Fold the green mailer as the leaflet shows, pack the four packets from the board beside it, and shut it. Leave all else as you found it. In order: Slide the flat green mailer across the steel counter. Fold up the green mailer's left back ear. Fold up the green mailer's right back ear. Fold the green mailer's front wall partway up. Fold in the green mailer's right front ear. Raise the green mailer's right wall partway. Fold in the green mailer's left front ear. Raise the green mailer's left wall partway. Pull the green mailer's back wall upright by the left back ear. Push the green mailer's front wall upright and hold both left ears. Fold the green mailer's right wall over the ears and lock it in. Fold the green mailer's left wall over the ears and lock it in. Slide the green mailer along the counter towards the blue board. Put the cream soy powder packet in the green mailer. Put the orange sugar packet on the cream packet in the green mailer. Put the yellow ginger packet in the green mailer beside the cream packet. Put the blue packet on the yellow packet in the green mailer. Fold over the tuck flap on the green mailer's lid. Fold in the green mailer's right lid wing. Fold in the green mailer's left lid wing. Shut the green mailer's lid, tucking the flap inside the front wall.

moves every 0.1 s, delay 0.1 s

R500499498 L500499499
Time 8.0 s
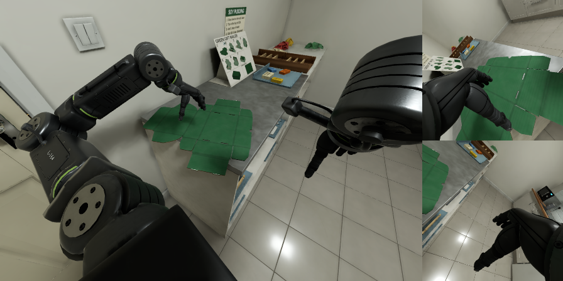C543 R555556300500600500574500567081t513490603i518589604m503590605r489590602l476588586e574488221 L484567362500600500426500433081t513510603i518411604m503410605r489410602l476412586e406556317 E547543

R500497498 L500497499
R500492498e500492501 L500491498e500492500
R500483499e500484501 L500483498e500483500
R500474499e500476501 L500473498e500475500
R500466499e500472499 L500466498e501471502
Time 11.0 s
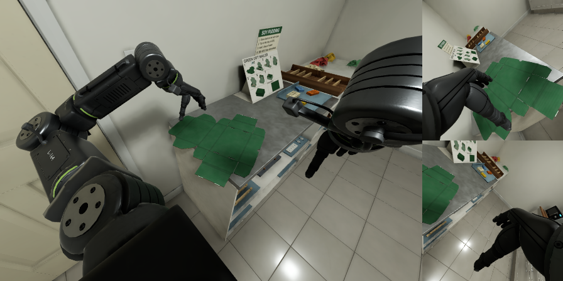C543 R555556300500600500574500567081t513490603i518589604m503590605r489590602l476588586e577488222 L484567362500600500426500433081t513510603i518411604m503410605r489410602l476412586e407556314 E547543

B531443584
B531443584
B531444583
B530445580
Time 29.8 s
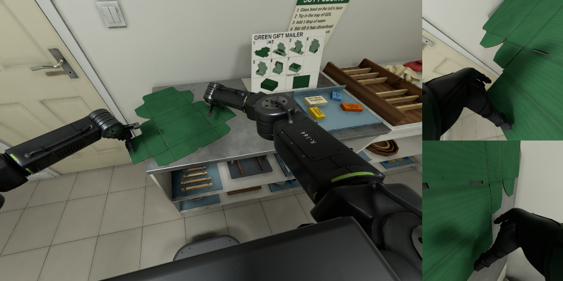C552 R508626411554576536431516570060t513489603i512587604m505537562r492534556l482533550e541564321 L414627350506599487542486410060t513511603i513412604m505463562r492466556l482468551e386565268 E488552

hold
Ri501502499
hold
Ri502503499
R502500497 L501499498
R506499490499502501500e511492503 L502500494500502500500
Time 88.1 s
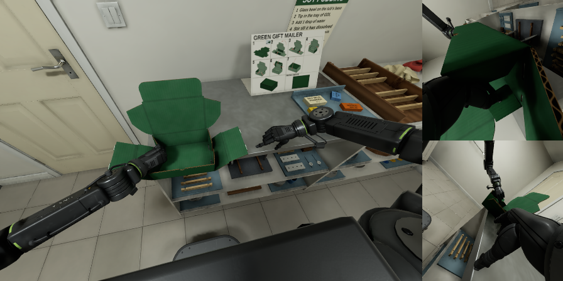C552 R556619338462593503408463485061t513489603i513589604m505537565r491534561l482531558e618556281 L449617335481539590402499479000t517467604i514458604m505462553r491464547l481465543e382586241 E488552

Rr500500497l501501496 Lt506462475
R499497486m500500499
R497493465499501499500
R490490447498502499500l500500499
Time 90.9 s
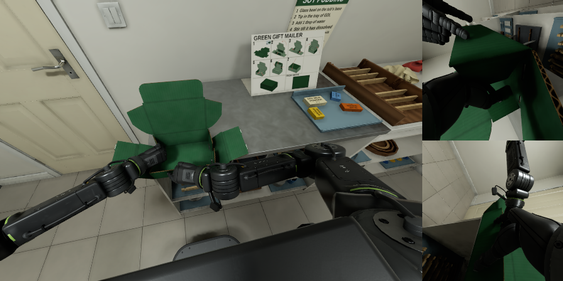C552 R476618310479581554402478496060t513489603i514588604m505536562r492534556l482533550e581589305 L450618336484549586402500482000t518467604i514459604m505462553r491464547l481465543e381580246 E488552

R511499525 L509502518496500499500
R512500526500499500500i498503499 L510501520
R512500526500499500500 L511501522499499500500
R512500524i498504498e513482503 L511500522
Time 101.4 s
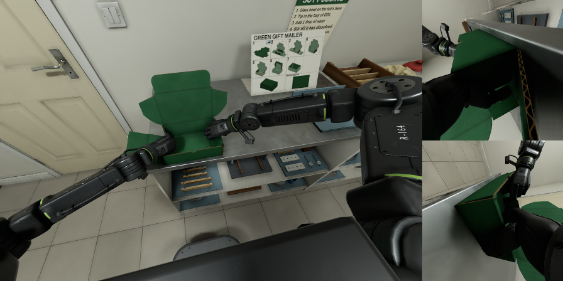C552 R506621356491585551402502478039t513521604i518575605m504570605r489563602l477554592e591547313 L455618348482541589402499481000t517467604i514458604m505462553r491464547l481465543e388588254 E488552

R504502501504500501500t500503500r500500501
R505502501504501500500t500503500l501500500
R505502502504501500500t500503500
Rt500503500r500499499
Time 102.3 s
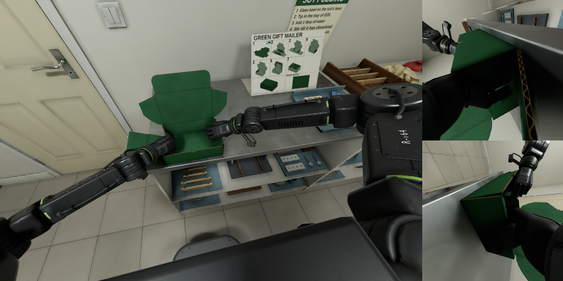C552 R507622357490582556402503479033t513527604i518575605m504571605r489565602l477556592e593549311 L455618348482541589402499481000t517467604i514458604m505462553r491464547l481465543e388588254 E488552

Rt500503500r500499500
hold
Rt500503500
Rt500503500
hold
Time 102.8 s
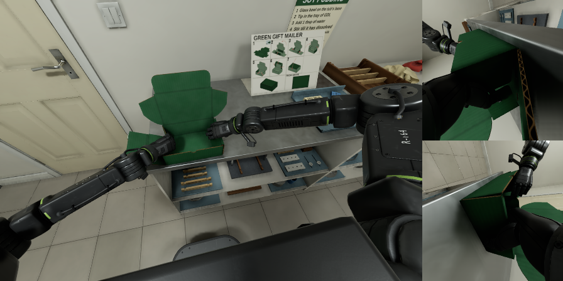C552 R507622357490582556402503479029t513532605i518575605m504571605r489565602l477556592e593549311 L455618348482541589402499481000t517467604i514458604m505462553r491464547l481465543e388588254 E488552

Rt500499500i500498501r500501500l500504500
R501500500t501514494i500490500m500495499l500512499
R501499500500500501500t503528485i499481499m500490498r500500499
R500497500501500501500t505535476i499475496m500487497r500497499
R499494499t506531479i499481497
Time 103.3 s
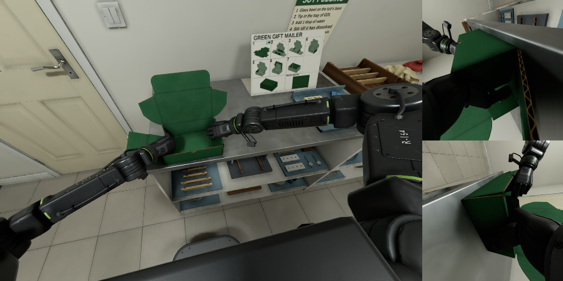C552 R508622357490582556402503479019t513536603i518569605m504567605r489566602l477565592e593549311 L455618348482541589402499481000t517467604i514458604m505462553r491464547l481465543e388588254 E488552

R498493499t506530480i500480496m500489498r500495500l500497500
R498492499501500500500t506530481m500490498r500495500
R497493499t505530480i500483496m500491498l500496500
R498494498t505531479i499484496m500491498r500495499l500496500
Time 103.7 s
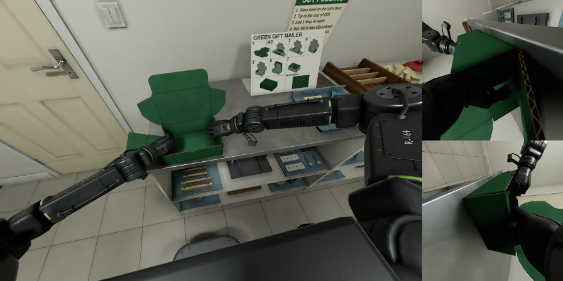C552 R508620357490582557402503479009t513540602i518562605m504562604r489561602l477565591e594549310 L455618348482540590402499481000t517467604i514458604m505462553r491464547l481465543e388589253 E488552

Rt505531479
hold
Ri499489497r500498500l500501500
Rt505532479i500488497m500493498r501496499l500497500
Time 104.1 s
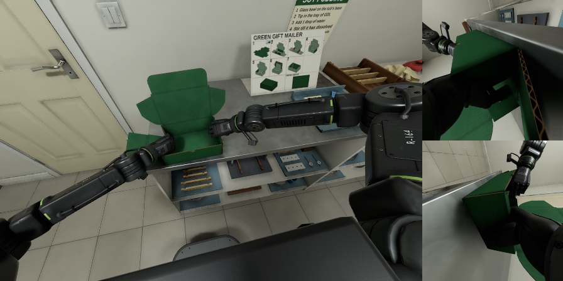C552 R508619357491582557402503480004t514542602i517558604m503559604r489559601l477561591e594548310 L455618348482540590402499481000t517467604i514458604m505462553r491464547l481465543e387589253 E488552

hold
Ri500488496r500495499
Rt505531478i499487496r500495499l500500501
R496499499t505531477
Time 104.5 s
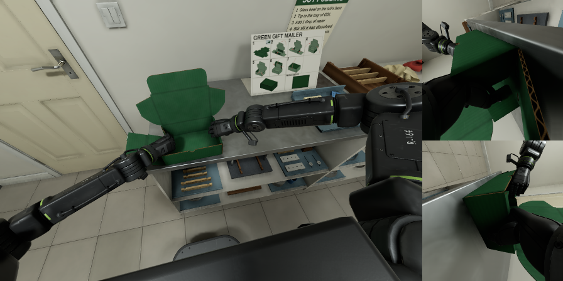C552 R508619357491582557402503479004t514542603i518558605m503559604r489559602l477560592e594548310 L455618348482540590402499481000t517467604i514458604m505462553r491464547l481465543e387589253 E488552

R496503499502499499500
R497507499503499496500l500498499
R497511498504499494500
R497512498505500493500t504531478l500500499
R497513499505500492500m500492497r500495499l500502500 Li508533474
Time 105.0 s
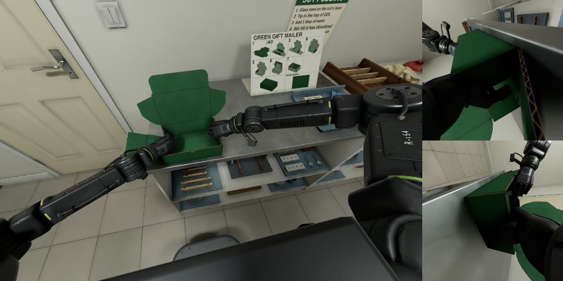C552 R508622357493581558403507479004t514543603i517559605m503559604r490559602l477559591e593550310 L455618348482540590402499481000t517466604i514458604m505462553r491464547l481465543e387589253 E488552

R498515499505500492500
R498515500t506532476i500485495l500500501
R499515500 L499504500
Rr501498500l500498500
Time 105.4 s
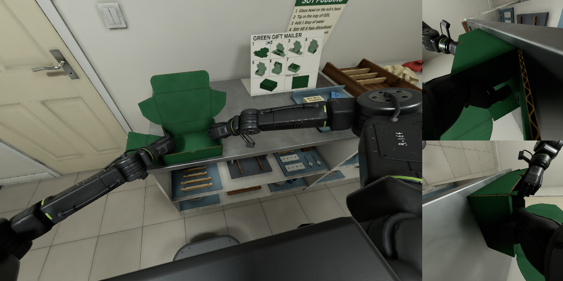C552 R508623357498578562403514479003t512542603i517559604m503558604r489557601l477561592e592552312 L455618349482540590402499480000t517466604i514458604m505462553r491464547l481465543e388589254 E488552

hold
Rl500501500
R499514501
L499504500504501500500
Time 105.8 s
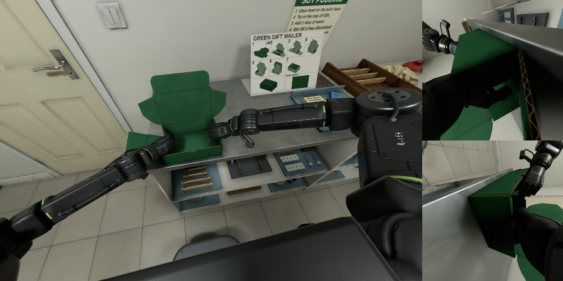C552 R508623357499579562403515480003t512542603i517558604m503558603r490557602l477560592e592552312 L455618349482540590402499480000t517466604i514458604m505462553r491464547l481465543e388589255 E488552

Rr500499500l500499500
hold
hold
hold
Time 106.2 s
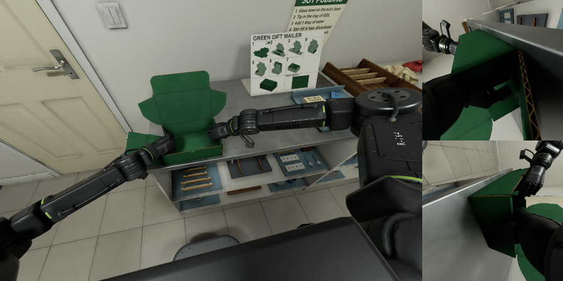C552 R508623357499579562403515480003t512542603i517558604m503558603r490557602l477560592e592552312 L455618349482540590402499481000t517467604i514458604m505462553r491464547l481465543e387589255 E488552

Rt507533476l500501500 Lt503465479i507531477
Lt501472486i504521488m500502504
Lt497492497i501498500m500503519r501505512l502504505
Lt495524502i501470503m498484543r500498537l503506523
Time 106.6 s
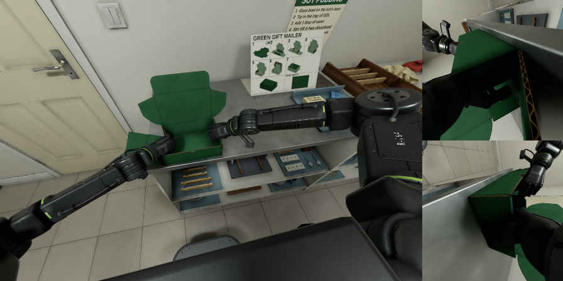C552 R508623357499579562403515480003t511542603i517558604m503558603r490558602l477560592e592552312 L455618349482540590402499481000t518467605i514456605m505465559r491466549l482466544e387589255 E488552

Rl500499500 Lt496536501i500460501m498455547r498464554l500489543
Lt498537500i502466500m497446532r497443542l493457542
Lt499524497i502484497m499458511r499447518l492443521
Lt499519495i503490498m501478500l495460503
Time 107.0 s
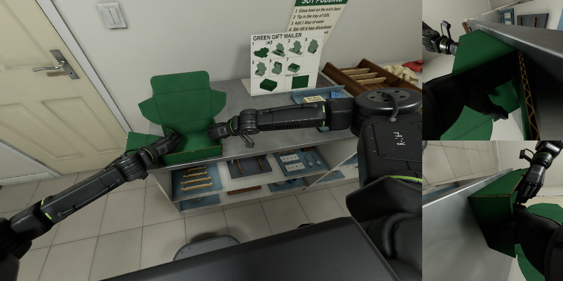C552 R508623357499579562403515480003t511542603i517558604m503558603r490558602l477559592e592552312 L455618348482540590402499481073t514502605i516417606m502416606r489419604l478433592e387589255 E488552

Rl500501500 Lt499515495m501492499l499481495
Lt499512496i501496499m501498500r500497500l500493497
Lt500503499i500500501m500502500r500501500l500498499
Rl500499500 L495495501499500499500t500492502i500509501m500508500r500507500l500503502
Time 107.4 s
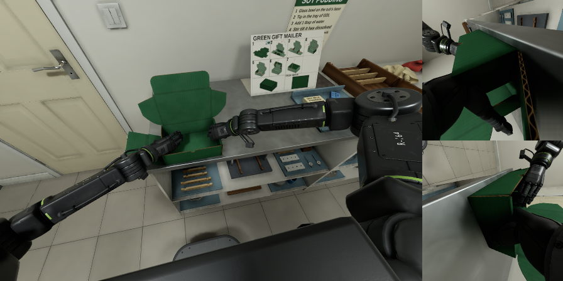C552 R508623357499579562403515480003t511542603i517558604m503558603r490558602l477560592e592552312 L455618348482540590402499481081t512517601i518411604m504409605r490410602l476414587e387589254 E488552

L490483499493499497500t500494502i500508501m500513500r500512500l500504502
L486469497486498496500r500504500
Rt507532477i500486496 L484460494480498495500i500504499m500505500r500505500l500502501
R499512500500499500500t503517491i500493498m500497499r500499500 L483459492477499494500t500487502i500503500l500503501
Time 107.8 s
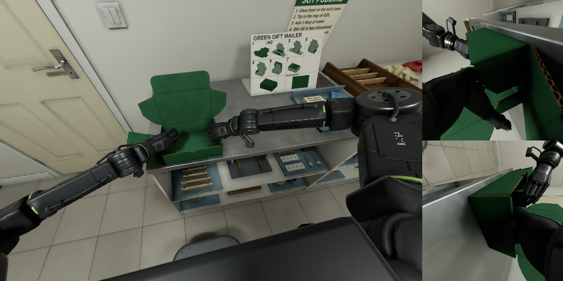C552 R508623357499579562403515480004t511542603i517558604m503558603r490558602l477559592e592552312 L452611347483551584402500480078t512511603i518420605m504421605r490419602l476418589e383579257 E488552

R498510500498499501500t500499500i501500500m500500501r500501500 L480462490475499493500t501472503i500510501m500503500
R497508500496500503500i501501500m500501500l500502500 L475467489475499491500t500491501i500501500m500501500
R497504501496500504500t501500499i500503500m500502500r500502500l500503500 L470472487475499490500t500490501i500506500m500504500
R498501501495500505500t501501499m500503500r500503500l500504500 L466476485475499489500t500507499i500496500m500499500l501502501
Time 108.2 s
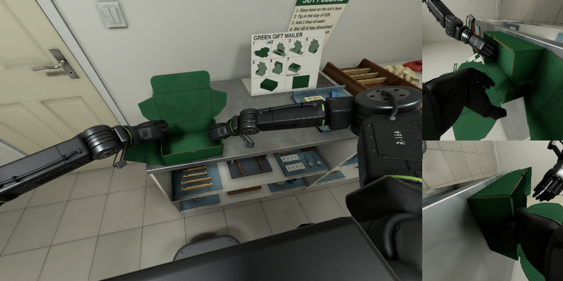C552 R508624356498582557403512479010t510536604i517559604m503558604r490558602l477561592e592551312 L446602343486572568402502478057t513494605i518426605m503423605r490422602l476421590e378562256 E488552

R499498501495500505500t501501498i500504500m500504500r500504500l500504500 L463479483475499488500i500497500m500499500
R498497500494500506500t502488499i500510501m500510501r500509500l500508500 L458482482476499487500
R498495499494500506500t503473499i501516501m500516501r500513500l500513499 L454483479476499486500l500499500
R498494498492501504500t503466499i501518501m501519501r500515500l499515498e497497502 L448485475478500485500
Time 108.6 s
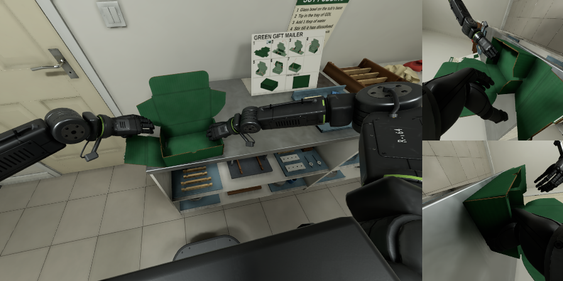C552 R507623356493585552402505479031t512526603i517569605m503568605r490567602l477570592e591548312 L434597337496588547403508476063t513498605i518423605m503422605r490422602l477422591e374555249 E488552

R498495498490502501500t501473501i501516501m501519501r500515500l499514496e497499502 L442488471479501484500
R498496498487502498500t500481501i500511500m501515500r500517500l499512495 L437492467482502484500
R497497498486502496500t499492501i500507499r500511500l500507497 L434496464486503484500
R497498497485502495500t499496500i500503499r500504500l500502499 L435506463489503483500
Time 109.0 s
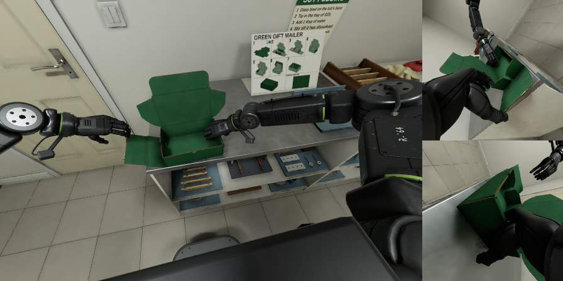C552 R507622356494590544402502480077t513497605i518586605m503588605r490585603l476585588e591548312 L418594329509595530405517474064t513499605i518423605m503422605r490422602l477421590e372554242 E488552

R497498497485502495500t500499500m500499500r500498500l500499501 L438517463491504483500
R498498497484502495500i500501500m500497500r500497500l500498501 L455534471494503484500
R498498497484502495500i500499500m500496500 L479551482496502486500
R499500496484503494500i500498500m500496500 L502561493498501490500
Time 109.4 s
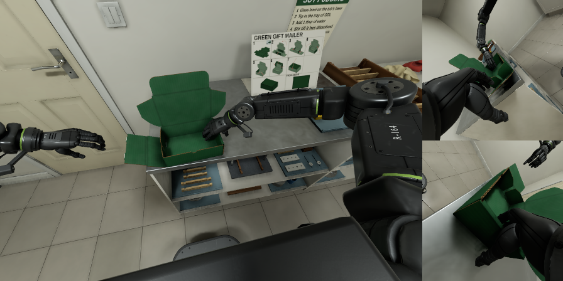C552 R506622355499596528402505482080t513495605i518587605m504587605r490585602l477584588e588548314 L402600319527594521408532475064t513499605i518423605m503422605r490422602l477421590e371555234 E488552

R500501495485505493500i500497500m500497500r500499500 L519563500499500493500e505522517
R501503494487506492500e485496508 L522551502e505518516
R502505493488506492500e485496507 L516532501
R502507493490505493500
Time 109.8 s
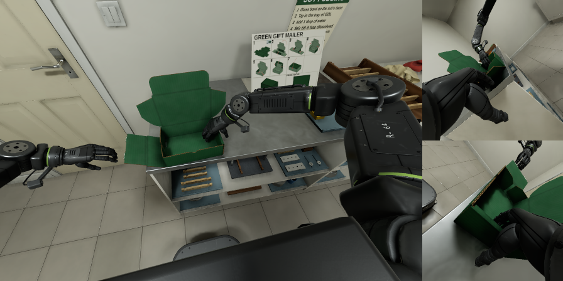C552 R506623352509599511401510486076t513495605i518584605m504584605r490584602l477584588e583548316 L406619318535592519411539475064t513499605i518423605m503422605r490422602l477421590e373562237 E488552

R501508494492504494500
R500509496
R500510497497502497500
R500509498
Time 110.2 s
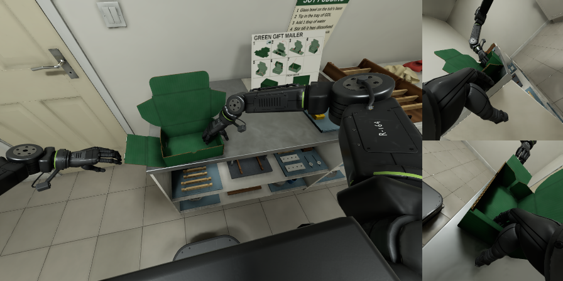C552 R506625351514599504402514489076t513495605i517584605m503583604r490584602l477584588e580548318 L407620318535592520411539475064t513499605i518423605m503422605r490422602l477421590e373562238 E488552

R501509498
Rm500501501
hold
Rm500502502
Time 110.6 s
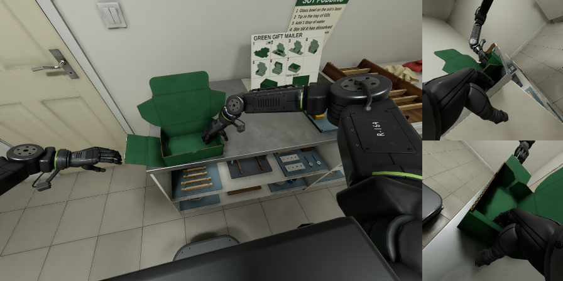C552 R506625351513599503401513490075t513495605i517583605m503582604r490584602l477584588e580549319 L407621319534592520411539475064t513499605i518423605m503422605r490422602l477421590e373562239 E488552

hold
Ri501501500
Rm501503502
Ri501502500m501504502
hold
Rm500505502
Ri501502500 L501499500
R502509498499499497500
Rm500506502
Ri499499500m501507502
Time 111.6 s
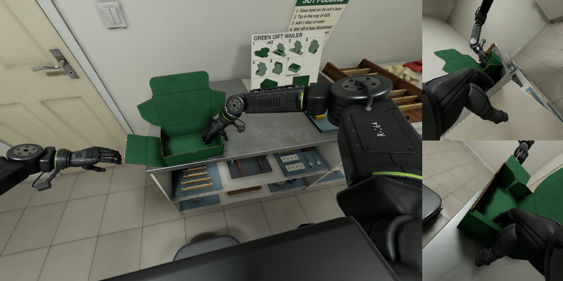C552 R505625351512599503401512490076t513495605i518585605m503582605r490584602l477584588e580549319 L407620319534592520411539475064t513499605i518423605m503422605r490422602l477421590e373562239 E488552

hold
Rt500501500m501508502
Rt499501499
Rm501509501 L502499499
Rt500499500 L508500497500499500500
